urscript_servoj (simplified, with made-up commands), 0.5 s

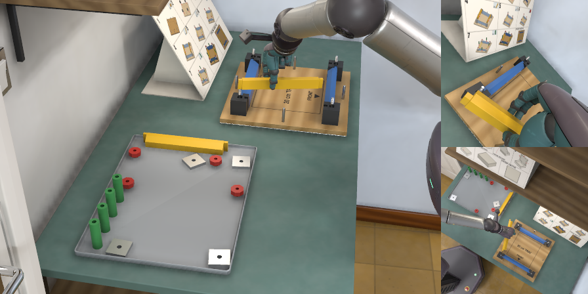R joints -12 56 -60 95 45 26 14, 524 -326 941, 1 0 -100, 30 -96 0, 21, tips 15 28 124, 23 65 125, 7 65 126, -10 42 56, -22 42 51. Torso joints 702. Base. Camera 391 1155 1755, 15 -81 -57, -98 -18 0
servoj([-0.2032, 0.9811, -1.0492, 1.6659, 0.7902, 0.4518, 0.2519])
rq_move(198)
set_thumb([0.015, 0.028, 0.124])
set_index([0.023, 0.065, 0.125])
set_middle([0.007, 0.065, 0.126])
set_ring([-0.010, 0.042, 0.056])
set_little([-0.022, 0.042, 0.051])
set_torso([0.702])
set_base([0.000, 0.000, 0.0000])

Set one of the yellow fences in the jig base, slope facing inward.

servoj([-0.1684, 1.2042, -1.1687, 1.5336, 0.7885, 0.6348, 0.6073])
rq_move(237)
set_thumb([0.018, 0.052, 0.115])
set_index([0.022, 0.052, 0.121])
set_middle([0.005, 0.051, 0.119])
set_ring([-0.010, 0.043, 0.056])
set_little([-0.021, 0.041, 0.051])
